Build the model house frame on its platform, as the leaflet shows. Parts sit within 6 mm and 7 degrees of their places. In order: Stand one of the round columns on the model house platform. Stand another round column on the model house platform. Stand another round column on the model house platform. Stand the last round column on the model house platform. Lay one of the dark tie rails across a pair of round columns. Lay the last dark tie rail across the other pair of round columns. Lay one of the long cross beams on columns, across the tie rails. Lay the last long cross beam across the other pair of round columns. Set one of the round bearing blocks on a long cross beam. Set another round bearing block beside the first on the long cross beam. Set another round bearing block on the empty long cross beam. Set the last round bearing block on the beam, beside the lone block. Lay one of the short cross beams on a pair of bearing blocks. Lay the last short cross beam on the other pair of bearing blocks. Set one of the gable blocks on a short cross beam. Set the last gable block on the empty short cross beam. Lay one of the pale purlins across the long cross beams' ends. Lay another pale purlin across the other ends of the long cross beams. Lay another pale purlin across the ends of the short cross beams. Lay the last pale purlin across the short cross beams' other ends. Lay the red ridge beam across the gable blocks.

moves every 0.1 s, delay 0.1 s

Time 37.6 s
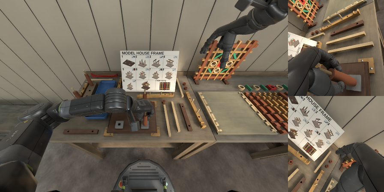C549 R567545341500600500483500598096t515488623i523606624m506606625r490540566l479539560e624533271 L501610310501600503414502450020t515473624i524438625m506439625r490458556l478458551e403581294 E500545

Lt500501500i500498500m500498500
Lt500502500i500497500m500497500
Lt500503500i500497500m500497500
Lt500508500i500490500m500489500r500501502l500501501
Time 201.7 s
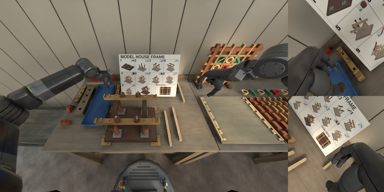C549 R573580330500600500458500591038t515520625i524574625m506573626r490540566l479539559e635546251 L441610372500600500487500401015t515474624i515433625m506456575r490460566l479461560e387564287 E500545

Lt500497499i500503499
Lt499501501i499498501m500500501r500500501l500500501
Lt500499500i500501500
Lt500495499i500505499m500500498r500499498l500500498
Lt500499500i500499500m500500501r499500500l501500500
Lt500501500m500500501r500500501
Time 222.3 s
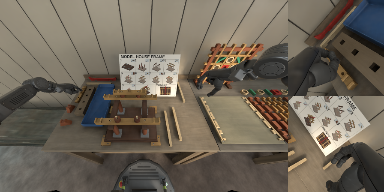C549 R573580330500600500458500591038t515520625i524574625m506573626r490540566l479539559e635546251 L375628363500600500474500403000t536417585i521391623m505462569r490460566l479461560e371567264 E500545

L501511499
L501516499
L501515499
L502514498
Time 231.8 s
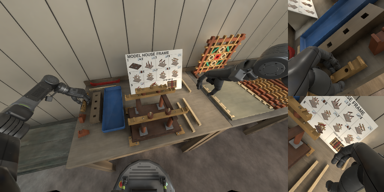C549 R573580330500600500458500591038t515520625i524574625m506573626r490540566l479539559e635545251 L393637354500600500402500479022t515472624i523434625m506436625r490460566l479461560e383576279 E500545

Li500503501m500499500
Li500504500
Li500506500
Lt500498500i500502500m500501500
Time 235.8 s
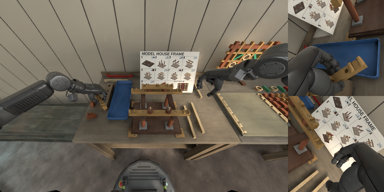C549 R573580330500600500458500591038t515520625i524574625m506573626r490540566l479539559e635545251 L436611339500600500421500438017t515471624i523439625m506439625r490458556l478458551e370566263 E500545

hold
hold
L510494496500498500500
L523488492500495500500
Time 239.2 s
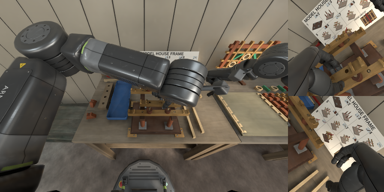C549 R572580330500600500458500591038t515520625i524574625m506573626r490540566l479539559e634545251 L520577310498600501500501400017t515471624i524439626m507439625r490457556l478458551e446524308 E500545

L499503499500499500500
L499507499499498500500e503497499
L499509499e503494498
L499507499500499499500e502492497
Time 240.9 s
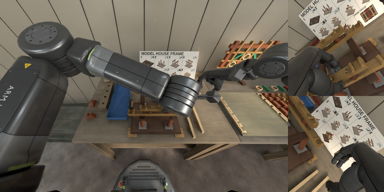C549 R572580330500600500458500591038t515520625i524574625m506573626r490540566l479539559e634545251 L520586309498600501503501400017t515471624i525439626m507439625r490457556l478458551e447525308 E500545

Lt502488497i498506498m499506498
Lt501496499i499502499m500502499
Lt500501500i500499500m500499500
Lt500501500i501499500m500499500
Lt500502500i500498500m500498500
Lt500502500i500498500m500498500
Lt500505500i500493500m500494500r500501501l500501501
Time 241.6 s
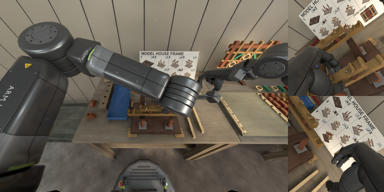C549 R572580330500600500458500591038t515520625i524574625m506573626r490540566l479539559e634545251 L520586309498600501503501400022t515474625i524437626m507436626r490457556l478458551e447525308 E500545

Lt500505500i500492500m500493500r500500503
Lt500502500r500501504l501502505
Lr500503505l501501504
L499497500i499500500r500502506
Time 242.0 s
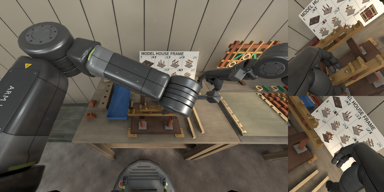C549 R572580330500600500458500591038t515520625i524574625m506573626r490540566l479539559e634545251 L520586309498600501503501400033t515478624i524429626m507429626r490458559l478460554e447525308 E500545

L499487500l501501503
L496476501r500499503
L485472503r500500502l501501503
L472477507l500500502
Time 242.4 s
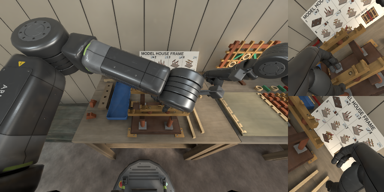C549 R572580330500600500458500591038t515520625i524574625m506573626r490540566l479539559e634545251 L520580310498600501503501400033t515477625i524429626m507429626r490459565l479461558e446523307 E500545

L457486512500499500500e455494495
L447493515500498500500
L442500517500498500500
L442506517500498500500
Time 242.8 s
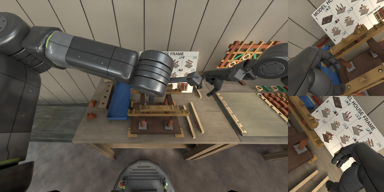C549 R572580330500600500458500591038t515520625i524574625m506573626r490540566l479539559e634546251 L503575315498600501505501400033t515477625i523429626m507429626r490460566l479461559e430521305 E500545

L443510518500497500500
L445513517500497500500e444515480
L447518517500497500500
L448523517500497500500
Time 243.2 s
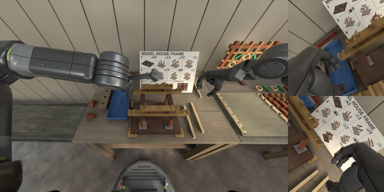C549 R572580330500600499458500591038t515520625i524574625m506573626r490540566l479539559e634546251 L481580322499600501508501400033t515477625i523429626m507429626r490460566l479461559e407527299 E500545

L449529515500497500500
L451532511500497500500
L451533507500497500500e462523469
L450532505500497499500e463522464
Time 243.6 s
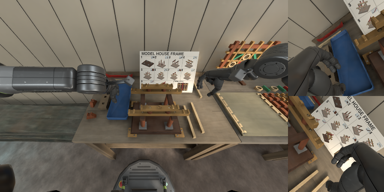C549 R572580330500600500458500591038t515520625i524574625m506573626r490540566l479539559e635546251 L462591328499600500512500401033t515477625i523429626m507429626r490460566l479461559e389536289 E500545

L449531502500497499500e465520460
L448530500500497500500e468519458
L448530499500497500500e471516456
L449531498
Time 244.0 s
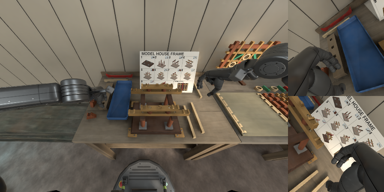C549 R572580330500600500458500591038t515520625i524574625m506573626r490540566l479539559e635546251 L442604329500600500516500401033t515477624i523429626m507429626r490460566l479461559e375544274 E500545

L448532498500498500500
L450531497500498500500
L455530497500498500500
L463528497500498500500
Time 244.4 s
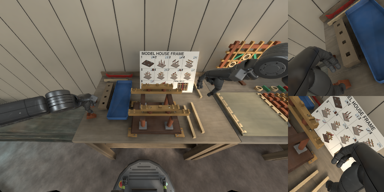C549 R573580330500600500458500591038t515520625i524574625m506573626r490540566l479539559e635546251 L422616328500600499519499402033t515477625i523429626m507429626r490460566l479461559e367550257 E500545

L476524498
L488520499
L497512500
hold
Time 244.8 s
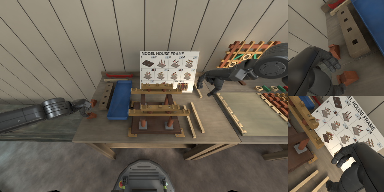C549 R573580330500600500458500591038t515520625i524574625m506573626r490540566l479539559e635546251 L414626327500600499520499402033t515477625i523429626m507429626r490460566l479461559e365553250 E500545

hold
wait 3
L501499500
L501499501
hold
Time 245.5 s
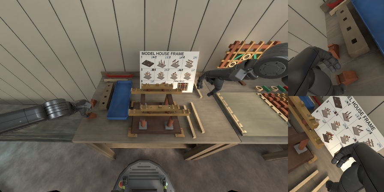C549 R573580330500600500458500591038t515520625i524574625m506573626r490540566l479539559e635546251 L414626327500600500520500402033t515477625i523429626m507429626r490460566l479461559e365553250 E500545

hold
hold
L500506499501500500500
L500513498
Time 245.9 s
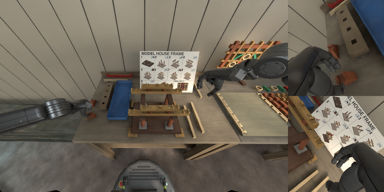C549 R572580330500600500458500591038t515520625i524574625m506573626r490540566l479539559e635546251 L414626328500600500520500402033t515477625i523429626m507429626r490460566l479461559e365553251 E500545

L500518498
L500518499
L500514500
L500510500e501498505
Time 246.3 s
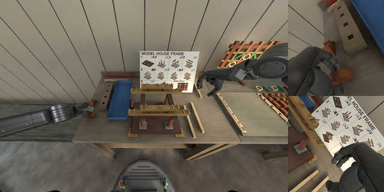C549 R573580330500600500458500591038t515520625i524574625m506573626r490540566l479539559e635546251 L414633327500600500520500402033t515477625i523429626m507429626r490460566l479461559e365555252 E500545

Le501498503
hold
hold
hold
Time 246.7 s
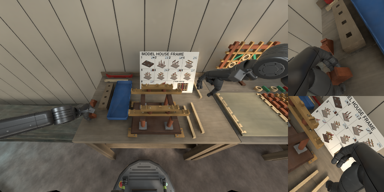C548 R573580330500600500458500591038t515520625i524574625m506573626r490540566l479539559e635546251 L414635327500600500520500402033t515477625i523429626m507429626r490460566l479461559e365555253 E500545

Lt500497500i500504500m500503500
Lt500495500i500506500m500506500
Lt500495500i500506500
Lt500495500i500507500m500506500
Lt500495500i500507500m500506500
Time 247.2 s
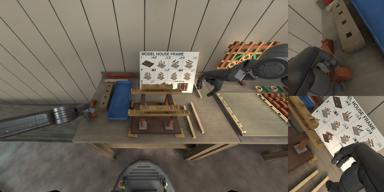C548 R573580330500600500458500591038t515520625i524574625m506573626r490540566l479539559e635546251 L414635327500600500520500402022t515472625i524435626m507435626r490460566l479461559e365555253 E500545

Lt500498500i500507500m500506500
Lt500497499i500503499m500502499
Lt501490497i499504498m499503498r500500499l500499499
Lt502484495i499505497m499504497r500500497l501500497
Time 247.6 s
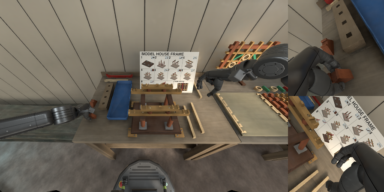C548 R573580330500600500458500591038t515520625i524574625m506573626r490540566l479539559e635546251 L414635327500600500520500402019t515473625i524439626m507438626r490460566l479461559e365555253 E500545

Lt502483495i499507497m499506497l501499497
L500498500i499509497m500507497r500500497
L501491500t501486496r500500497l501500498
L503483500500501500500l500500498
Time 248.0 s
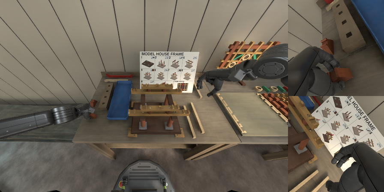C548 R573580330500600500458500591038t515520625i524574625m506573626r490540566l479539559e635546251 L414635327500600500520500402017t515470624i524439625m506438625r490460562l479460556e365555253 E500545

L511477501r500500497l500500498
L522474502500501500500
L535469505500502500500r500499497l500499498
L542466506500503500500
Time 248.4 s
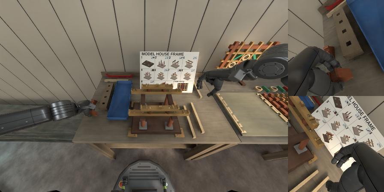C548 R573580330500600500458500591038t515520625i524574625m506573626r490540566l479539559e635546251 L420626328500600501519501402017t515470624i524439625m507438625r490460559l479460554e366554254 E500545

L547464506500503500500e516489538
L548465505500503500500r500499498l500499499e518485540
L549464506500503500500
L548465506500503500500
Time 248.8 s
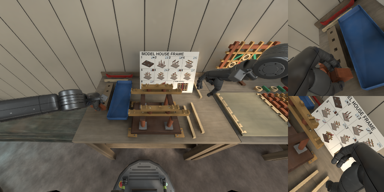C549 R572580330500600500458500591038t515520625i524574625m506573626r490540566l479539559e635545251 L438612330500600501515501401017t515470624i524439625m507438625r490459557l478459552e371549267 E500545

L549465506500504500500t502485496r499499499l500499499
L548466506500504500500e533481539
L549465506499504500500e535477537
L548464506500503500500e536475533
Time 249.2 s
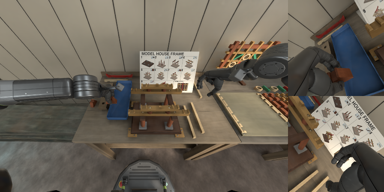C549 R572580330500600500458500591038t515520625i524574625m506573626r490540566l479539559e635546251 L457599332500600501510501400017t515470624i524439625m507438625r490458556l478458551e382543283 E500545

L547463505500504500500
L546463504500504499500
L546464503500504499500
L548465505500503499500
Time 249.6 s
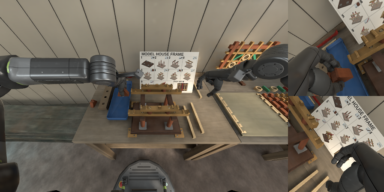C548 R572580330500600500458500591038t515520625i524574625m506573626r490540566l479539559e634546251 L475585335500600500505500400017t515471624i524439625m507438625r490458556l478458551e396534295 E500545

L550470508500503500500e548480520
L553476510500503500500e551482518
L554482512500503500500e552487516
L554486513e554492514
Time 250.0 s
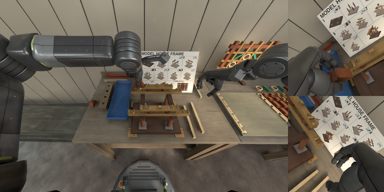C549 R572580330500600499458500591038t515520625i524574625m506573626r490540566l479539559e634545251 L496574338500600500501500400017t515471624i524439625m507438625r490458556l478458551e414526303 E500545

L550490514501501499500e549494510
L543494512501501499500
L528501508
L514507503
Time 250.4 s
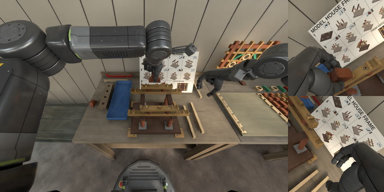C549 R572580330500600500458500591038t515520625i524574625m506573626r490540566l479539559e634546251 L515571343500600500499500400017t515471624i524439625m507438625r490458556l478458551e433524307 E500545

L504507500
L500503500
hold
hold
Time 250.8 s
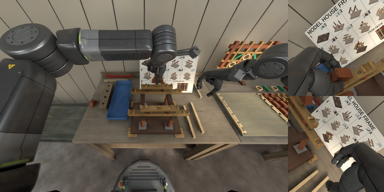C549 R572580330500600500458500591038t515520625i524574625m506573626r490540566l479539559e634546251 L517574344500600500499500400017t515471624i524439625m507438625r490458556l478458551e437525308 E500545

hold
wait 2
L497499498
hold
hold
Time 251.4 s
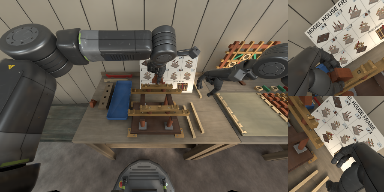C549 R572580330500600500458500591038t515520625i524574625m506573626r490540566l479539559e634546251 L517574344500600500499500400017t515471624i524439625m507438625r490458556l478458551e437525308 E500545

hold
L499502500500497500500
L498506501500495500500
L498507501
L499504500
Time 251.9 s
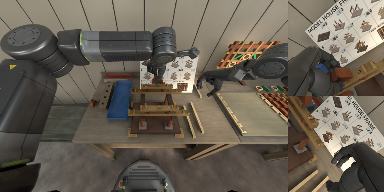C549 R572580330500600500458500591038t515520625i524574625m506573626r490540566l479539559e634546251 L517575344500600500502500400017t515471624i524439625m507438625r490458556l478458551e437526308 E500545

L499504499
L499505498
L499506498
L499506499
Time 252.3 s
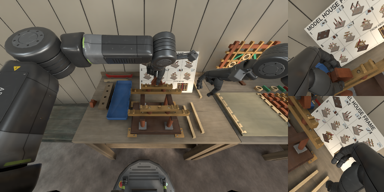C549 R572580330500600500458500591038t515520625i524574625m506573626r490540566l479539559e634546251 L516577344500600500503500400017t515471624i524439625m507438625r490458556l478458551e438527309 E500545

L499506499
L499504499
hold
L499500499
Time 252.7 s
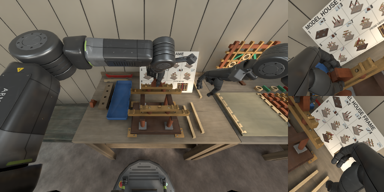C549 R572580330500600500458500591038t515520625i524574625m506573626r490540566l479539559e634546251 L517580344500600500503500400017t515471624i524439625m507438625r490458556l478458551e438529309 E500545

Lt503485496r500499500
hold
hold
Lt501492498i499505499m500503499
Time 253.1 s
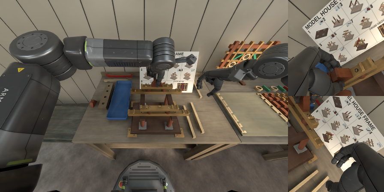C549 R572580330500600500458500591038t515520625i524574625m506573626r490540566l479539559e634546251 L517580344500600500503500400019t516471624i524438626m507437625r490457556l478458551e438529309 E500545

Lt499500500i500501500m500499500r500501500
Lt500501500i500499500
Lt500501500i500498500m500498500
Lt500502500i500498500m500498500
Lt500502500i500497500m500497500
Lt500506500i500492500m500494500r500500503l500502503
Lt500504500r500501503l500501503
Li499496500r500502507l500501503
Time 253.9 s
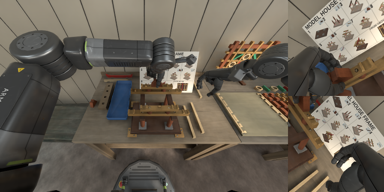C549 R572580330500600500458500591038t515520625i524574625m506573626r490540566l479539559e634546251 L517580344500600500503500400027t515475624i525434626m507433625r490458557l478458551e438529309 E500545

Lr500501505l501502504
Lr500500504
Lm499499500r500499503l501501503
L499492499r500500502l501501502
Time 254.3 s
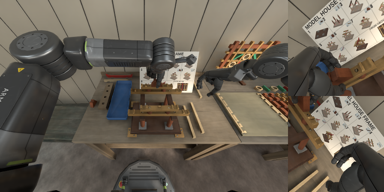C549 R572580330500600500458500591038t515520625i524574625m506573626r490540566l479539559e634546251 L517580344500600500503500400033t515478624i524430626m507430625r490460563l478461556e438529309 E500545

L499479499r500500502l500500502
L494471499500501500500l500500502
L486473500500504500500e485486494
L471483502500509500500
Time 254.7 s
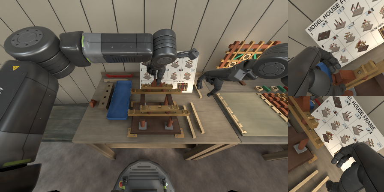C549 R572580330500600500458500591038t515520625i524574625m506573626r490540566l479539559e634546251 L516574344500600500503500400034t515478624i524430626m506429625r490459566l478461559e437526308 E500545

L455491504500514499500
L445500504500517499500
L442505504500519500500
L445510503500520500500e441517479
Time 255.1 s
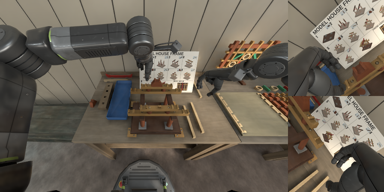C549 R572580330500600500458500591038t515520625i524574625m506573626r490540566l479539559e634545251 L501570346501600500486500401034t515478624i524430626m506429625r490459566l478461560e419526305 E500545

L449512503500521500500
L451515503500521500500
L454518503500521500500
L457520503500521500500
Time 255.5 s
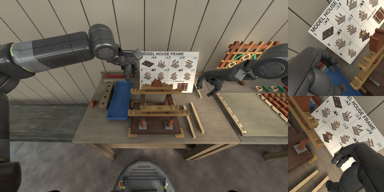C549 R572580330500600500458500591038t515520625i524574625m506573626r490540566l479539559e635546251 L481575347500600500459500409034t515478624i524430626m506429625r490459566l478461560e397535296 E500545

L460523502500521500500
L462526502500521500500
L464527501500521500500
L464527502500521500500
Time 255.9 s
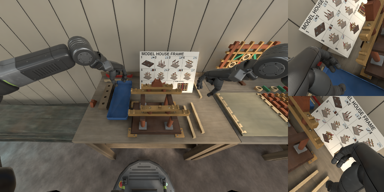C549 R573580330500600500458500591038t515520625i524574625m506573626r490540566l479539559e635546251 L466584349501600500436500423034t515478624i524430626m506429625r490459566l478461560e385544287 E500545

L463525502501521500500e486514484
L462524502501521500500
L461522502501521500500
L460523502500521501500
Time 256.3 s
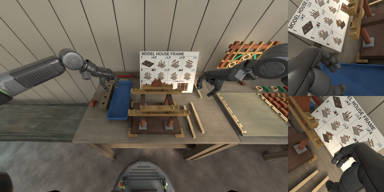C549 R572580330500600500458500591038t515520625i524574625m506573626r490540566l479539559e635546251 L451594350501600500417501444034t515478624i524430626m506429625r490459566l478461560e379550280 E500545

L458524503500521501500
L457526503500521501500
L456527503500522500500
L455528502500522500500
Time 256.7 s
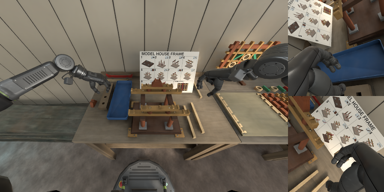C549 R572580330500600500458500591038t515520625i524574625m506573626r490540566l479539559e635546251 L435604351500600500405500469034t515478624i524430626m506429625r490459566l478461560e377556278 E500545

L454530503501521500500e507510508
L454531502501519500500e509509510
L458530502501516501500
L469527501500512501500
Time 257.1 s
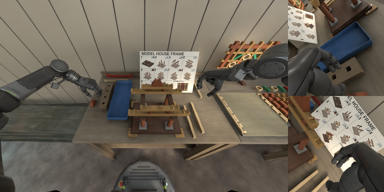C549 R573580330500600500458500591038t515520625i524574625m506573626r490540566l479539559e635546251 L417616352501600500400501497034t515478624i524430626m506429625r490459566l478461560e380561280 E500545

L482523501500507501500
L493516500500504501500
L498507500
hold
